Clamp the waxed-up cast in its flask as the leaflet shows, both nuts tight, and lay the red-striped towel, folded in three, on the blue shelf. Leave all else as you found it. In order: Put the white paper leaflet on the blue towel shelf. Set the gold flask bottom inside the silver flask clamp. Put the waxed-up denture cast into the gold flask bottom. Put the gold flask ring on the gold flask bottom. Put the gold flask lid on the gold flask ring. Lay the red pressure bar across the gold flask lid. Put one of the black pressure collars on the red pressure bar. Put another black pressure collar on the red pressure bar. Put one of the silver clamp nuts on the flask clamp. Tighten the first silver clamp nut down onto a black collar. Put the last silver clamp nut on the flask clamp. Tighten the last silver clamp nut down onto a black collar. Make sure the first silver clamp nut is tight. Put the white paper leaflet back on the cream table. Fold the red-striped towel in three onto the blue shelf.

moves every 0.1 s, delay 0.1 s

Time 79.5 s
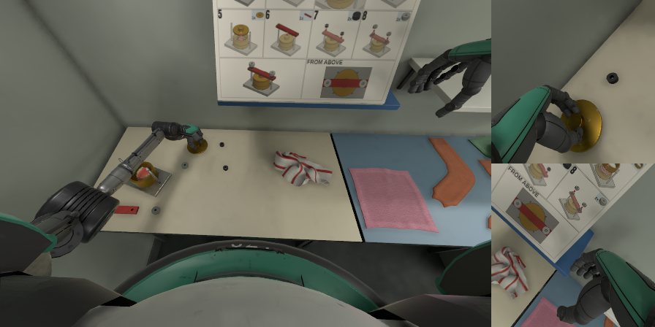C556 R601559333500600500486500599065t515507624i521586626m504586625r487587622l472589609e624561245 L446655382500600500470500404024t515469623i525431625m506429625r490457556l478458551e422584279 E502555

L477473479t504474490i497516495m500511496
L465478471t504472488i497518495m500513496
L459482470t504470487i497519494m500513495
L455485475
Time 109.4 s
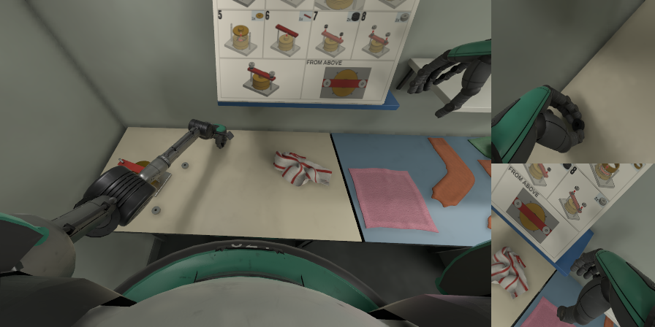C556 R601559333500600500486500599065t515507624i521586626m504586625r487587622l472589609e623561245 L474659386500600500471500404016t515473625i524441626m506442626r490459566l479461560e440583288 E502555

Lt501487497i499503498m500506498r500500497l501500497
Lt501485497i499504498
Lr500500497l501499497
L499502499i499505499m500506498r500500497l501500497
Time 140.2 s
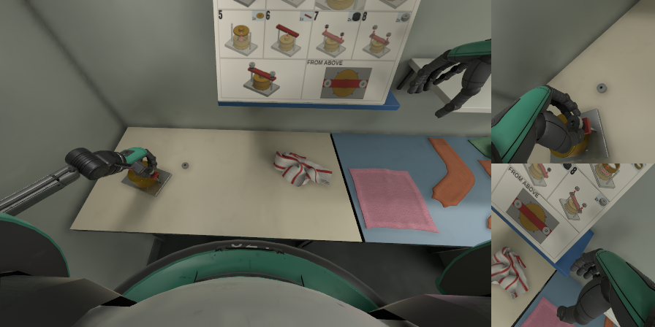C556 R601559333500600500486500599065t515507624i521586626m504586625r487587622l472589609e624561245 L416634333499600499483499402021t515471624i524437625m505435625r491460562l479460555e381560236 E502555

L500499500500532499500
L499499501500530499500t502483495i498506498r499500497l500500498
L499499501500530499500
L500499501501531499500r500499498l500499498
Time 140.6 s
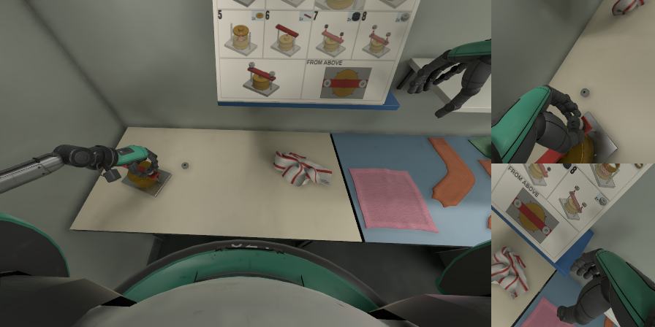C556 R601559333500600500486500599065t515507624i521586626m504586625r487587622l472589609e623561245 L416634334499600499440499420021t516472624i524438625m506436625r490460559l479460553e377548244 E502555

L499499501500539500500
L500499501500549500500
L501499502500555500500t499484495r499499499l500499499
L501499502500557499500
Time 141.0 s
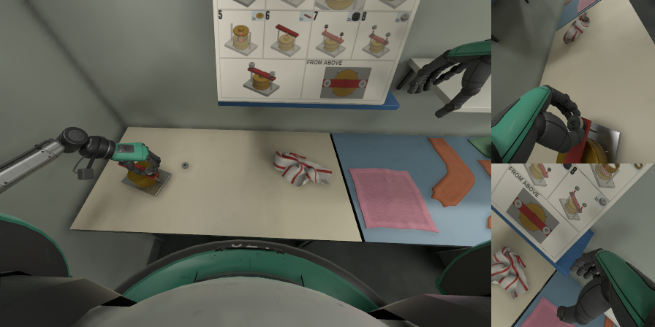C556 R601559333500600500486500599065t515507624i521586626m504586625r487587622l472589609e624561245 L416634334499600500405499468021t517472624i523437625m506436625r491459557l479459552e382560249 E502555

L501499501499557500500
L502499501499556500500t497484495r500498499e524506548
L502499502499541500500
L502498502499519500500
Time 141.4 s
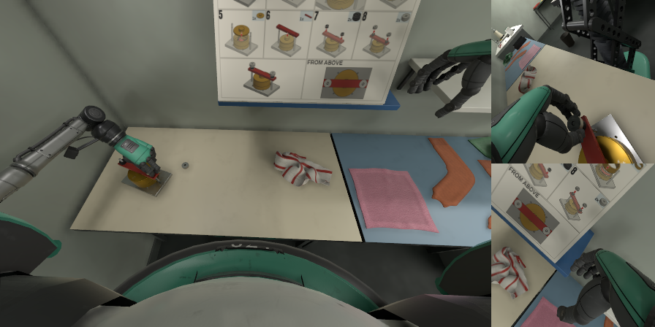C556 R601559333500600500486500599065t515507624i521586626m504586625r487587622l472589609e624561245 L416634333500600500411500545021t517472624i523437625m506436625r490458556l478458551e391567266 E502555

hold
hold
L503499501500497500500t496485496m501506498
L503499501500490500500t498493498i500503499m500503499
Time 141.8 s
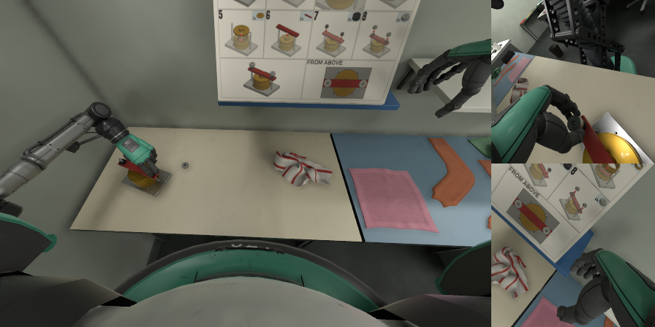C556 R601559333500600500486500599065t515507624i521586626m504586625r487587622l472589609e624561245 L416634334500600500415500552021t517472624i523437625m506436625r490457556l478458551e394567271 E502555

L503499501500472500500t501500500i500499500m499500500
L502500501500455501500t501501500m499499500
L501500500500447500500t501501500i499498500m500498500
L501499499500445500500t501501500i500498500m500497500
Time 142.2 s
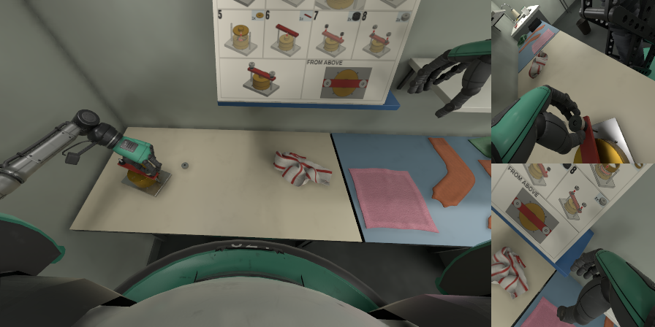C556 R601559333500600500486500599065t515507624i521586626m504586625r487587622l472589609e624561245 L416634334499600500400499508025t516474624i524435626m505435625r490457556l478458551e389566262 E502555

L500499499500445500500t501501500i500498500e475467462
L501500499500446500500
L502500499501455499500i500497500m500499500r500501501l500501501
L502499500501465499500t499500500i500498500r500501502
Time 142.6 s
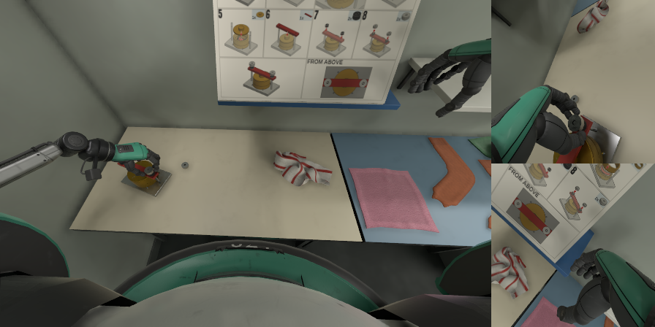C556 R601559333500600500486500599065t515507624i521586626m504586625r487587622l472589609e624561245 L416634334499600499423499436029t517476624i524433626m505432625r490457556l478458551e379554247 E502555

L501500500500470500500m501499500r500502506l501502505
L501500500500472500500e497489496
L502500499500471499500e501506491
L502500499500470499500t499500500r500500502l500500502e505523482
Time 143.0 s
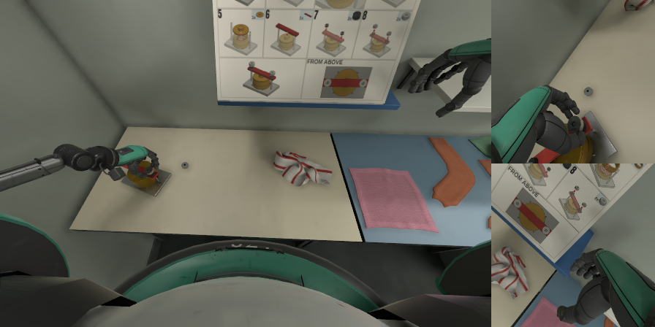C556 R601559333500600500486500599065t515507624i521586626m504586625r487587622l472589609e624561245 L416634334500600499458499409030t516476624i524431626m506431625r490459561l479460555e376545245 E502555

L499500500501469500500r500500502l500500502
L498500501501463501500r500500502
L498500501500453501500r500500502l500500502
L498499501500446501500r500500502
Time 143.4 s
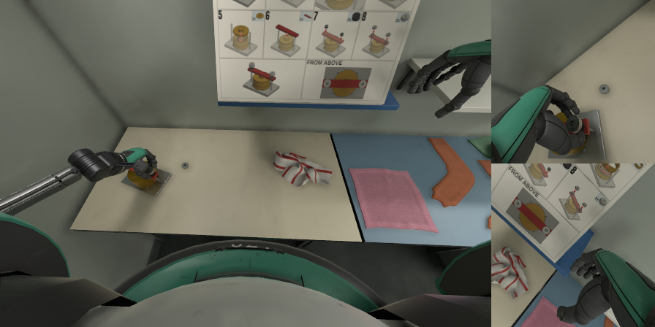C556 R601559333500600500486500599065t515507624i521586626m504586625r487587622l472589609e624561245 L416634334500600500506500400031t516476625i524431626m506431625r490459564l479460558e380558237 E502555

L499499501500444501500e543560506
L500499501500444501500
L501500501499445500500l501501501
L503500500499459500500r500501501
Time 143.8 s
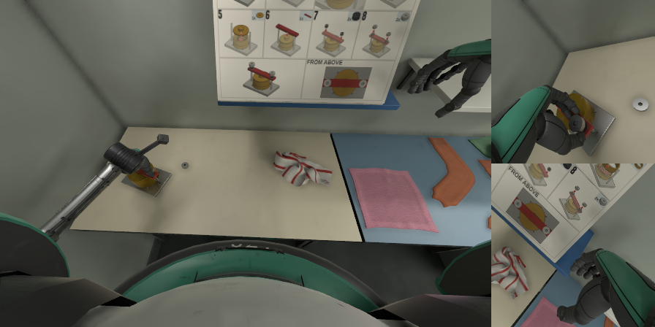C556 R601559333500600500486500599065t515507624i521586626m504586625r487587622l472589609e624561245 L416634334500600501577500436031t515476625i524431626m506431625r490459565l478460559e397583237 E502555

L503500500499481501500
L501500500499495501500
hold
Lt500499500i500501500
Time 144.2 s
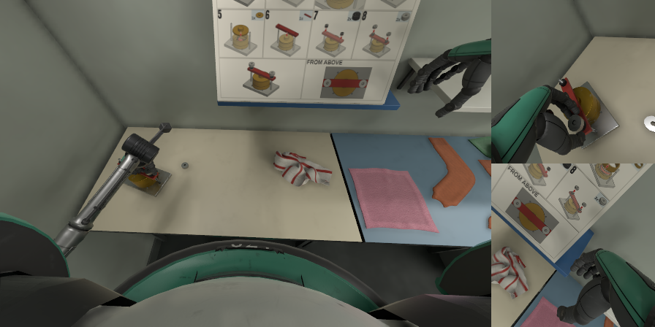C556 R601559333500600500486500599065t515507624i521586626m504586625r487587622l472589609e623561245 L416634334500600500591500459031t515476625i524431626m506431625r490460566l479461560e407591243 E502555

L501500500500503500500t500494500i500506500m500505500
L501500500500507500500
L499500500500520500500t500495500i500506500m500505500
L499500500500539500500t500497499i500503499m500501499e463471479
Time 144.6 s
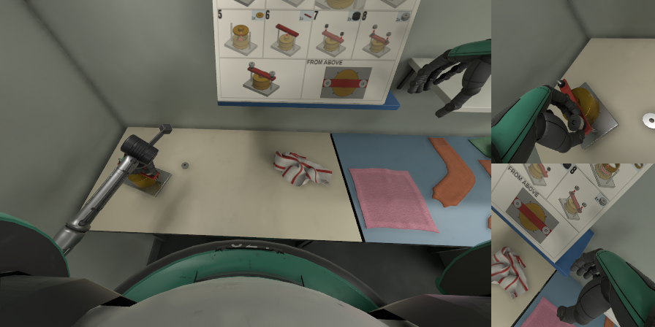C556 R601559333500600500486500599065t515507624i521586626m504586625r487587622l472589609e623561245 L416634334500600500588500452024t516473625i524435626m506434626r490460566l479461560e406590243 E502555

L500499499500551500500t500489497i499505498m500503498r500499498l500499498
L501500499500555500500t500482494i499507497m500506497r500500497l500500497
L501499500500556499500t500482494i498508497m500507497r500500497e456439494
L501499500500556499500t500483495i499509498m500508498r500500497l501500497
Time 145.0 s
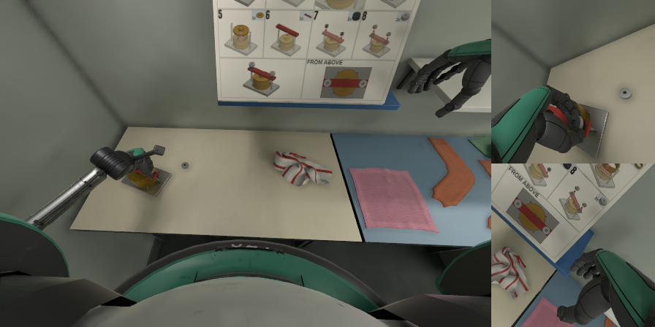C556 R601559333500600500486500599065t515507624i521586626m504586625r487587622l472589609e624561245 L416634334499600499543500410022t516472624i524435625m506434625r490460565l479461558e390575235 E502555

L501499500500549499500r500500497
L502499501500538499500i499509498r500500497l501499498
L501499500500531499500t501486496i499507498m500507497r500500497l500500498
L500499500500528499500t502487497i499504499m500505498l500500498
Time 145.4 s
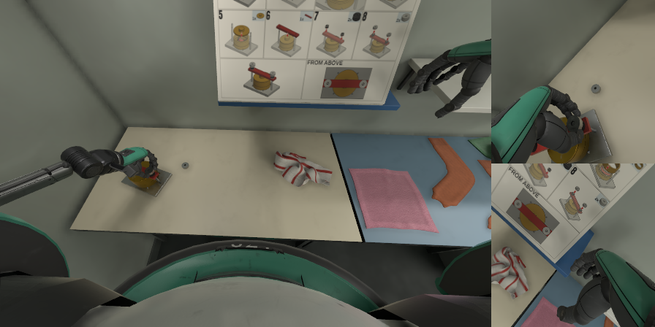C556 R601559333500600500486500599065t515507624i521586626m504586625r487587622l472589609e624561245 L416634334499600499470499405021t514472624i524437625m506435625r490460561l479460555e378550241 E502555

L499499501500528500500t502486496m500506498r500499497l500500498
L500499501500529500500t502488497m500505499l500499498
L500499501500530499500t501485496i499505498m500505498
L500499501500533499500t500484495i499506498m500506498r499499499
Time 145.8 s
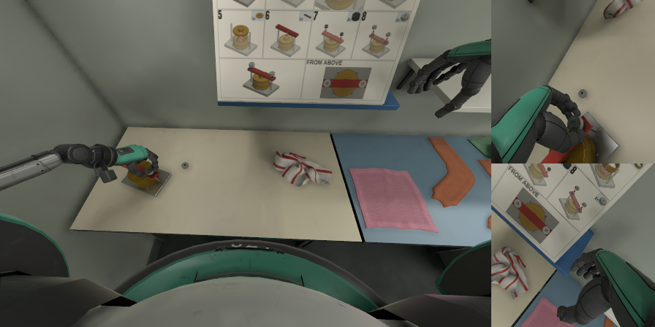C556 R601559333500600500486500599065t515507624i521586626m504586625r487587622l472589609e623561245 L416634334499600499434499425022t516472624i524436626m506435625r491459558l479460552e377548245 E502555

L500499501500542500500t500482495i499507498r499499499l500499499
L501499501500550500500m499507498
L501499501500555499500r500499499l500499499
L501499501500556499500r500498499
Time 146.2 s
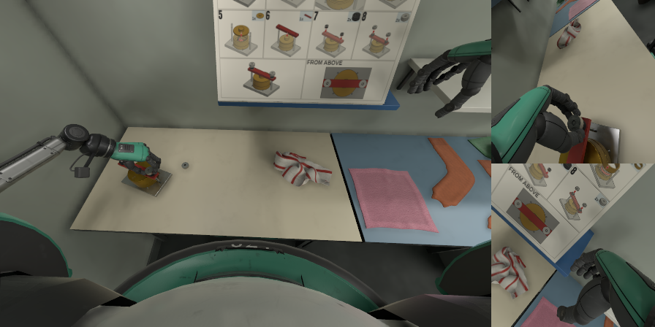C556 R601559333500600500486500599065t515507624i521586626m504586625r487587622l472589609e624561245 L416634334499600500403499478021t517472624i524436625m506435625r490458557l478459551e382561251 E502555

L502499501499556500500e525513547
L502499501499551501500
L502499501499531501500
hold
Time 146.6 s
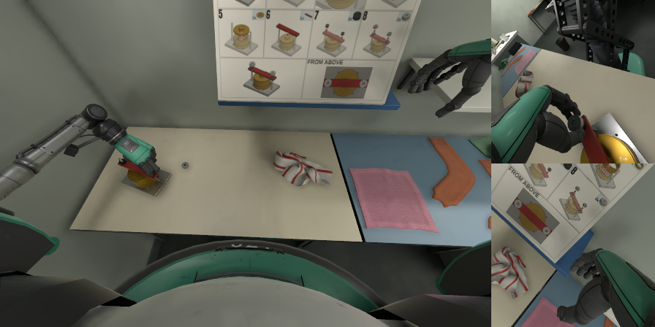C556 R601559333500600500486500599065t515507624i521586626m504586625r487587622l472589609e624561245 L416634334500600500413500549021t517472624i524436625m506436625r490457556l478458551e392567268 E502555

L502499500500502500500t497483495
L502499500500501500500
hold
L503499501499499501500t498488496i499506498m500504498
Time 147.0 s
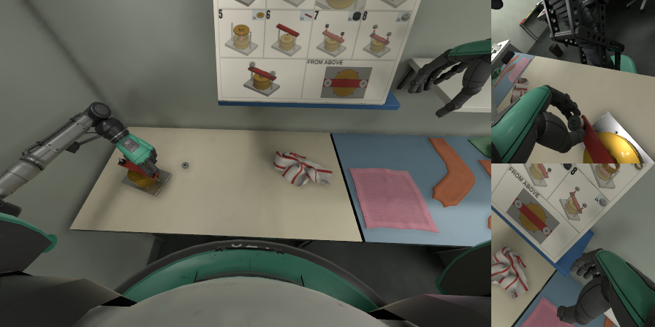C556 R601559333500600500486500599065t515507624i521586626m504586625r487587622l472589609e624561245 L416634334500600501415500553021t517472624i524436625m506435625r490457556l478458551e393567270 E502555

L503499501499496500500t500496499i500502499m500501499
L502499500500488500500t500501500i500499500m500499500
L502500500500471500500t500501500i500498500e485494478
L501500499500454501500t500501500i500498500m500498500
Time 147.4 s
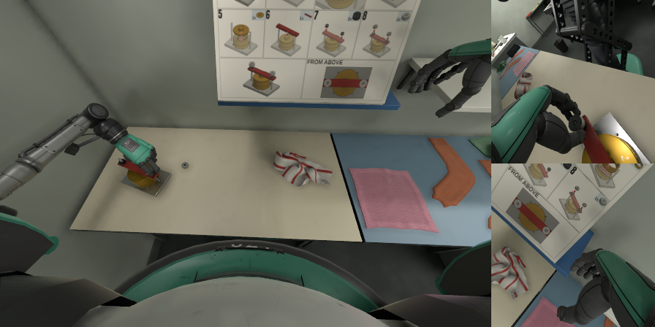C556 R601559333500600500486500599065t515507624i521586626m504586625r487587622l472589609e624561245 L416634334500600500409500542024t517474625i525435625m506435625r490457556l478458551e392567268 E502555

L500499499500446500500t500501500i500497500m500497500
L500499499500445499500t501502500i500497500m500497500
L500500499500445499500
L500500499500447500500
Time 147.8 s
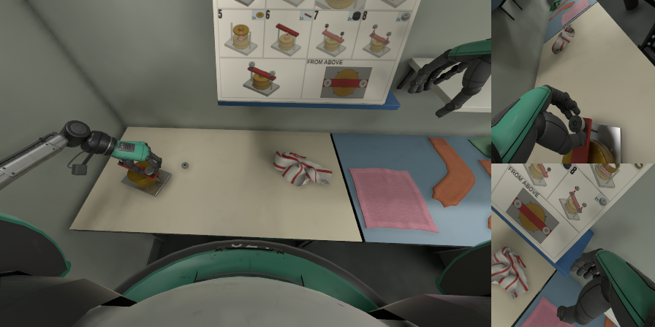C556 R601559333500600500486500599065t515507624i521586626m504586625r487587622l472589609e624561245 L416634334499600500406499467030t517477625i525432625m506432625r490457556l478458551e383561253 E502555

L501499499500457500500t499499500i499499500m500499500r500501502l500501501
L502499500500467500500t498499500r500500504l501502505
L501500500500472500500r500501504l500501504
L501501499501473500500r500503504l500501503
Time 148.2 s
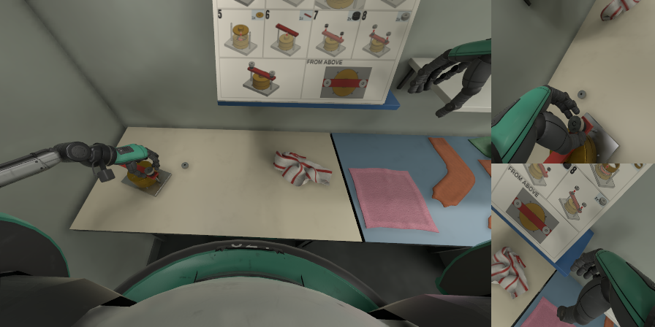C556 R601559333500600500486500599065t515507624i521586626m504586625r487587622l472589609e624561245 L416634334499600499440499420031t516476625i524431625m506431625r490457559l478460553e377547246 E502555

L501500499501473499500r500503504l500500502e499499492
L502500500500472499500m501500500r500501504e502515486
L500500500500471500500r500499503l501500502e507531481
L499499501500467501500t499500500r500500502
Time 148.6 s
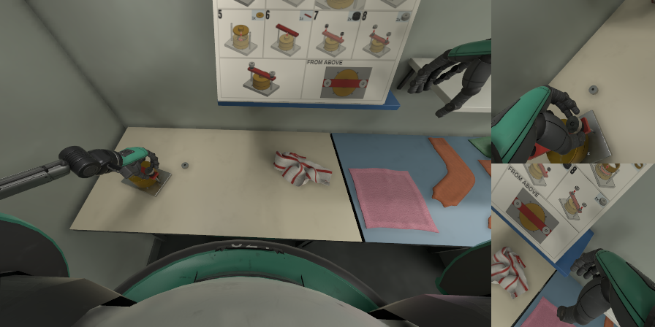C556 R601559333500600500486500599065t515507624i521586626m504586625r487587622l472589609e624561245 L417634334500600499475499403031t516476625i524431625m506431625r490460563l478460556e376546243 E502555

L497499500500457501500r500500502l500500502
L498499501501448501500
L499499501501444500500
L500499501500444500500l501500501e544556514
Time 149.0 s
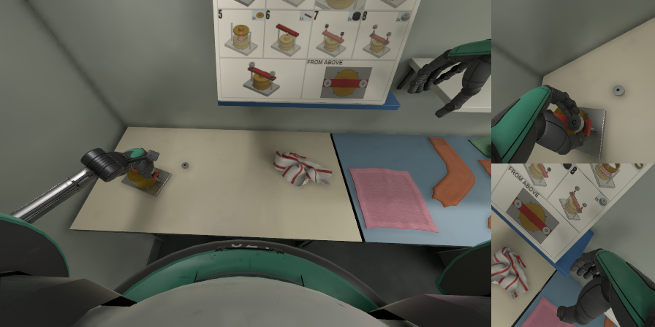C556 R601559333500600500486500599065t515507624i521586626m504586625r487587622l472589609e624561245 L416634334500600500539500408031t515476625i524431625m507431625r490460566l478460558e385568235 E502555

L501500501499445501500
L502500501499454501500e546539525
L503500500499474500500l500501501
hold
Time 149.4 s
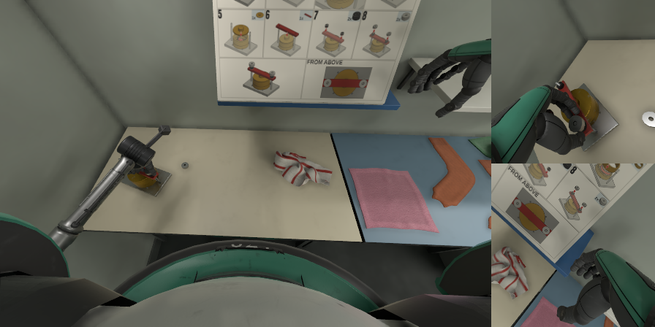C556 R601559333500600500486500599065t515507624i521586626m504586625r487587622l472589609e623561245 L416634334500600501589500455031t515476625i524431625m507431625r490460566l479460559e404588242 E502555

hold
hold
L500500500500504500500t500494500i500505500m500504500
L501500500500511500500m500505500
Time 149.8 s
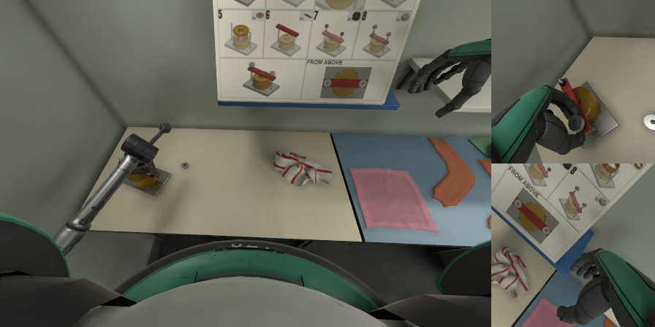C556 R601559333500600500486500599065t515507624i521586626m504586625r487587622l472589609e624561245 L416634334500600500590500457031t515476625i524431625m507431625r490460566l479461560e406590243 E502555

L500500500500528500500t500494500i500505500
L500500500500544500500t500498499i500501500m499500500
L500500500500553500500t500492498i499504499m500503499r500500499l500500499
L501500500500555500500t501485496i499507498m500506498r500500497l501500497e454444488
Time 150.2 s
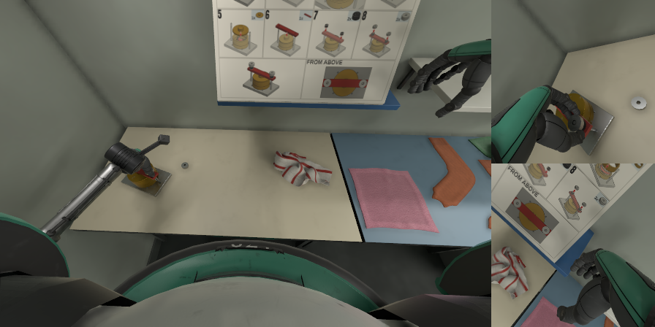C556 R601559333500600500486500599065t515507624i521586626m504586625r487587622l472589609e623561245 L416634334500600499561500421024t515473625i524434626m506433625r490460566l479461560e397583237 E502555

L502499500500556500500t501482495i499510497m500508497
L503499500500554499500r500500497l501499497
L503499500500545498500i499510497m500509497r500500497l501499497
L502499500500534498500t503483495
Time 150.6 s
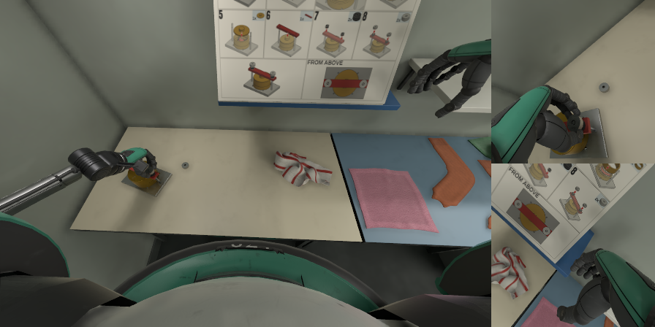C556 R601559333500600500486500599065t515507624i521586626m504586625r487587622l472589609e624561245 L416634333499600499488499401022t514471624i524435625m506434625r490460563l479461556e380558237 E502555

L501499500500529499500r500500497l500500498
L501499500500528500500t504482495m500508497r500500497l500500498
L501499500500529500500
L501499500500530499500r500499497l500499498
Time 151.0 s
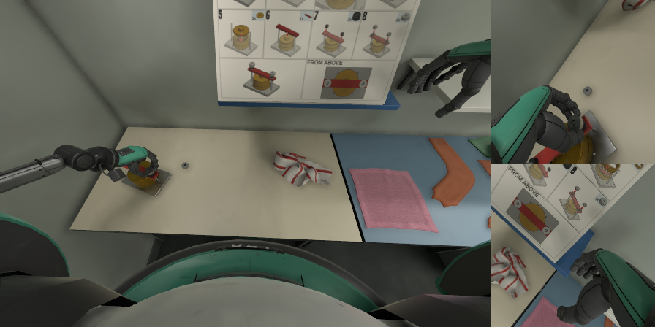C556 R601559333500600500486500599065t515507624i521586626m504586625r487587622l472589609e624561245 L416634333499600499447499415021t515472625i524436625m506435625r490460559l479460553e376546244 E502555

L501499500500531499500
L501499500500537499500
L501499500500547499500
L502499500501553500500i498508498r499499499l500499499
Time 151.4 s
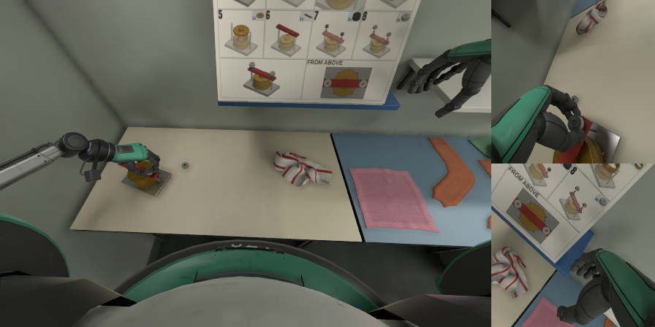C556 R601559333500600500486500599065t515507624i521586626m504586625r487587622l472589609e624561245 L416634334499600499413499451021t516471625i525436625m506435625r490459557l479459552e380555247 E502555

L502499500501555500500
L502499500500555500500
L502499500499555500500t500482494r500498499e524507546
L502499500499542501500
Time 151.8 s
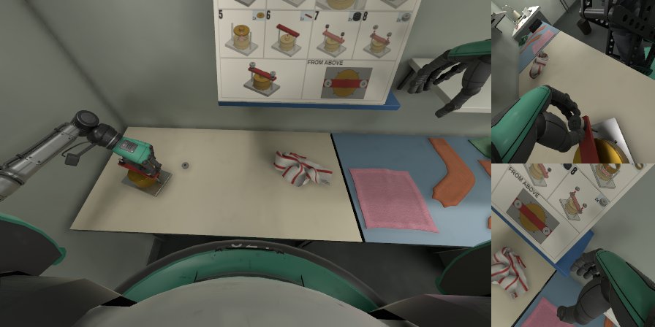C556 R601559333500600500486500599065t515507624i521586626m504586625r487587622l472589609e624561245 L416634334500600501404500528021t517472625i524436625m506436625r490458556l478458551e389567261 E502555

L501498500499520501500
hold
L501499499t498481494m500505498
Lt497482495
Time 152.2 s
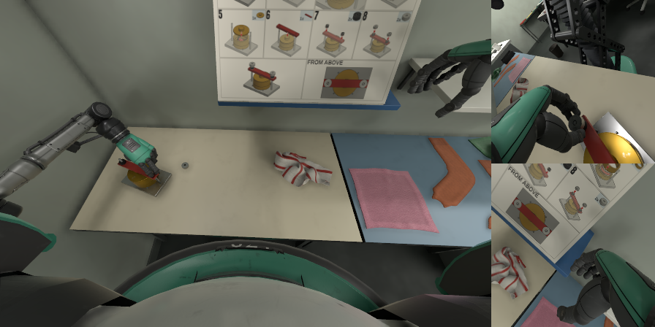C556 R601559333500600500486500599065t515507624i521586626m504586625r487587622l472589609e624561245 L416634334500600500415500553021t517472625i524436625m506436625r490457555l478458551e394567270 E502555

L502499499500498501500t499491498i499504499m500502499
L502499500500494500500t501500500i500499500m500501500
L501499500500480500500t501501500m500499500
L501500499500462501500t500501500i500498500m500498500
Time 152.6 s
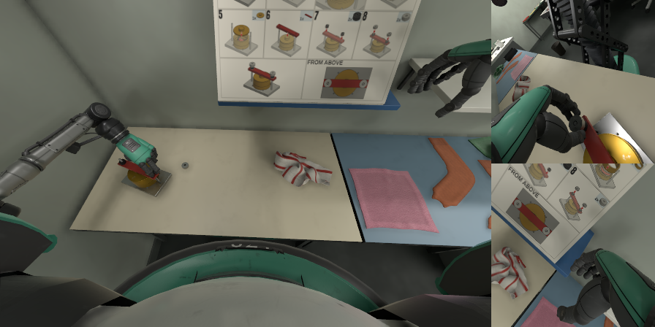C556 R601559333500600500486500599065t515507624i521586626m504586625r487587622l472589609e624561245 L416634334501600500412501547024t517475625i524435626m506436625r490457555l478458551e393567270 E502555

L500501498500450501500t500500499i500497500m500496500
L499500498500446500500t501501499i500496500m500496500e473479457
L499500499500445500500
L499500500500445500500t501500500m500499500
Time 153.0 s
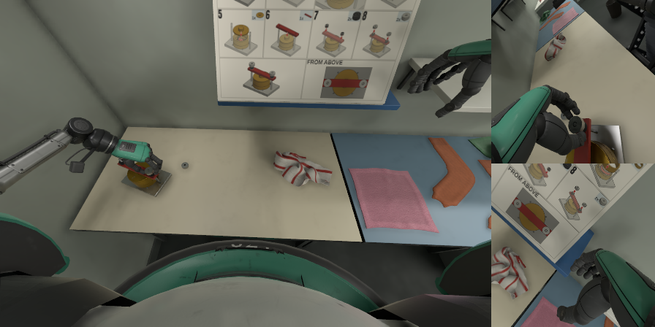C556 R601559333500600500486500599065t515507624i521586626m504586625r487587622l472589609e624561245 L416634334500600499402500479030t517477624i524431625m506432625r490457555l478458551e385563256 E502555

L500500500501452500500t500499500r500501502l500501501
L501499500501463500500t499499500m500499500r500502506l501502505
L501499500501470500500t498499500r500502504l500501504
L500500499500473500500r500503504l501502504
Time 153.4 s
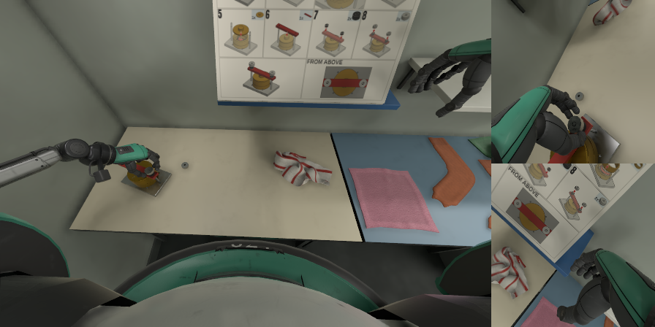C556 R601559333500600500486500599065t515507624i521586626m504586625r487587622l472589609e624561245 L416634334500600499434499425031t517476624i524431625m506431625r490458559l478460554e377549246 E502555

L501500499500473500500r500502504l501502503
L502500500500473500500l501501503e500502494
L502500500501473500500e503518486
L500500500501472500500r500500502l500500501e507531479
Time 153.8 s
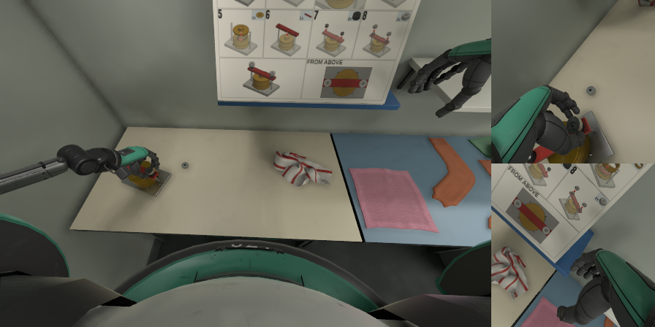C556 R601559333500600500486500599065t515507624i521586626m504586625r487587622l472589609e624561245 L417634333500600499467499406031t515476624i524431625m506431625r490461564l479462558e376544245 E502555

L498499500500463500500l500500501
L497499501500453500500l500500501
L497499501501447501500r500499501
L499499501500446501500
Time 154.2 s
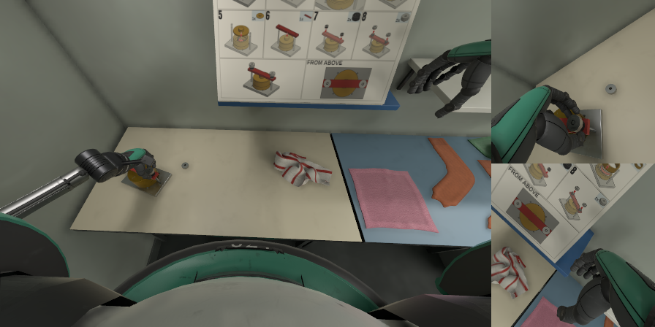C556 R601559333500600500486500599065t515507624i521586626m504586625r487587622l472589609e624561245 L416634334501600500524500403030t515476624i524431625m506431625r490461565l479461559e382562236 E502555

L501500501500446501500
L501500501500448501500l500500501
L502500500500464500500
L503500500499485500500
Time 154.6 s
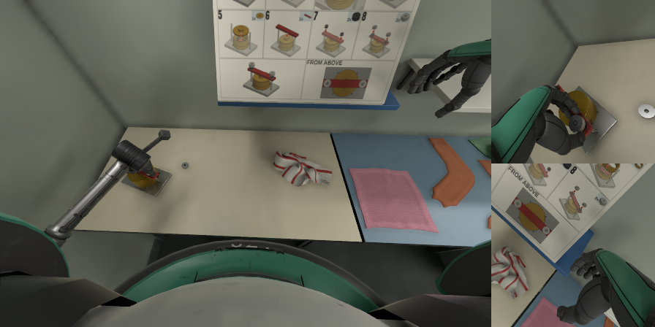C556 R601559333500600500486500599065t515507624i521586626m504586625r487587622l472589609e623561245 L416634334500600501584500445030t515476624i524430625m506431625r490460566l478461559e400586239 E502555

hold
hold
L500500500500504500500t500498500i499502500m500501500
L501500501500511500500t500495500i499506500m500504501
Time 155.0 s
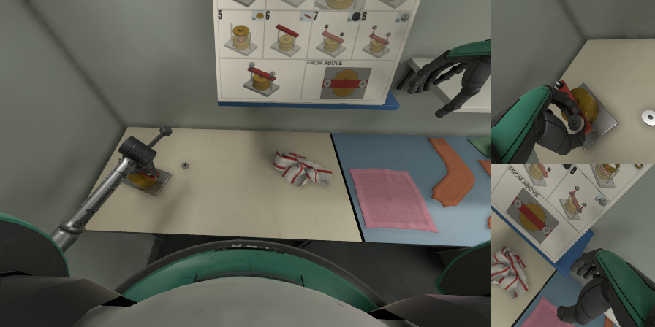C556 R601559333500600500486500599065t515507624i521586626m504586625r487587622l472589609e624561245 L416634334500600500587500450030t515476624i524431625m506431625r490460566l478461560e404589242 E502555

L500499500500527500500
L500500500500543500500t500495500i500506500m500502500
L500500499500552500500t500499499i500501499m500501499
L500499499500554500500t499492498i500504499m500504498r500500499l501499499
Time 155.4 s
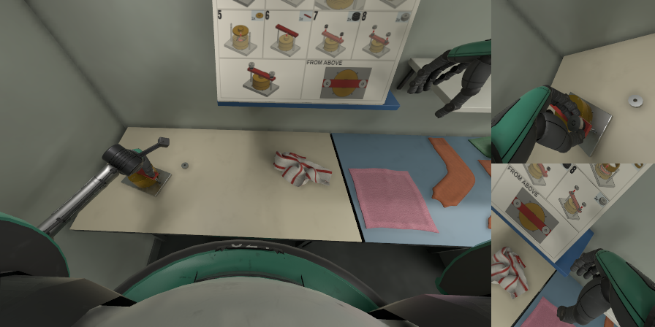C556 R601559333500600500486500599065t515507624i521586626m504586625r487587622l472589609e623561245 L416634334500600500556500417023t516473625i524435626m506433626r490460566l478461560e395581237 E502555

L501499499500555500500t499486496i499506498m500507498r500500497l501500497
L502500500500553499500t500483495i499509497m500509497
L502499500500544499500r500500497l501500497
L500499501500534499500i499508498m500509497r500500497l501500497
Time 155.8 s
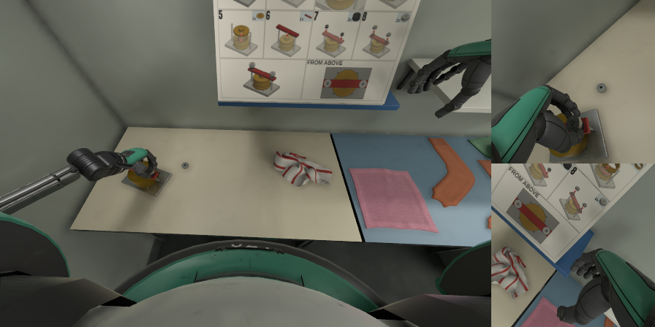C556 R601559333500600500486500599065t515507624i521586626m504586625r487587622l472589609e624561245 L417635333499600499483499401021t515471624i524437625m506434625r490460563l479461557e380557238 E502555

L499499501500529499500
L499498501500529499500t502483495r500500497l500500498
L500499501500530500500r500500497l500500498
L500499501500531500500
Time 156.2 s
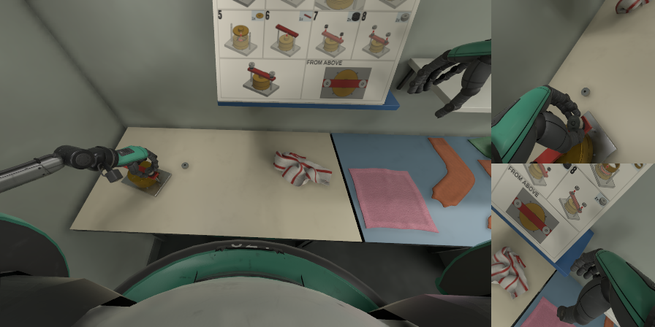C556 R601559333500600500486500599065t515507624i521586626m504586625r487587622l472589609e623561245 L416634333499600499443499418021t516472624i524437625m506435625r490460560l479461554e376547245 E502555

L500499501500533499500t500483495m500507498r500499498l500499498
L500499501500540499500
L501499501500548499500
L501499501500553500500t499483495r499499499l500499499
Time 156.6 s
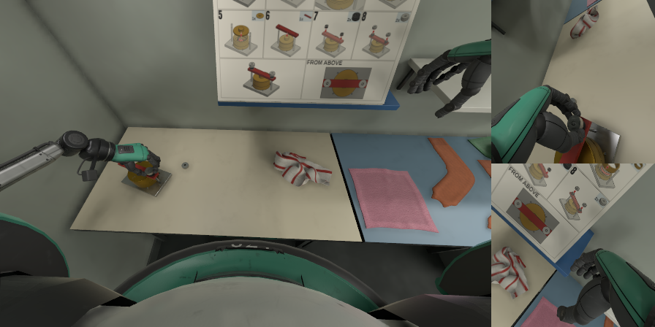C556 R601559333500600500486500599065t515507624i521586626m504586625r487587622l472589609e624561245 L416635334499600500409499458021t517472624i524437625m506435625r491459558l479460552e380557248 E502555

L501499501500554500500
L502499501499554500500
L502499501499552500500t498483495r500499499l500499499e523505544
L502498502499535500500
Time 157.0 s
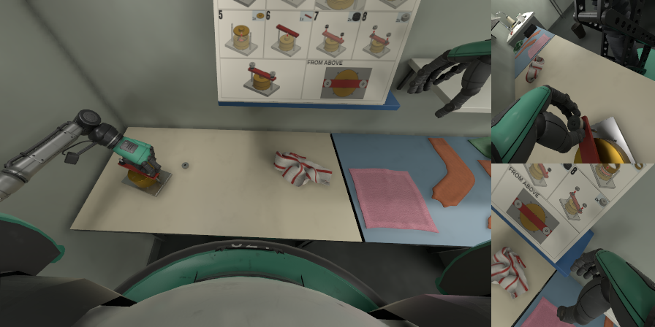C556 R601559333500600500486500599065t515507624i521586626m504586625r487587622l472589609e624561245 L416635333500600501406500533021t517472624i524437625m506435625r490459557l478459551e390567263 E502555

L502498501499515501500
hold
hold
L503499501500496500500t498486496i499506498m500505498r500499500
